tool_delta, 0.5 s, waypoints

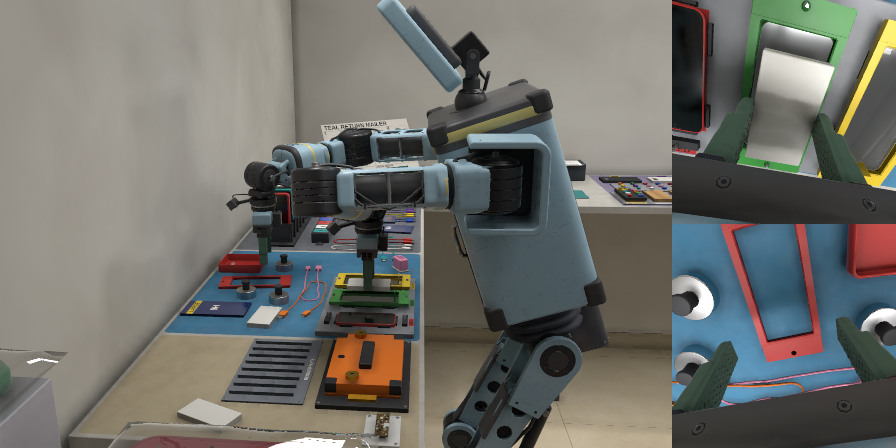R -196 553 1709, 0 100 0, 0 0 100, 90. L 68 567 1535, 0 100 0, 12 -1 99, 53. Base. Camera 1486, -1 27 96, 100 2 0

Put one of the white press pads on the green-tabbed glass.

R500500535 L500499515500500499491 B500500500
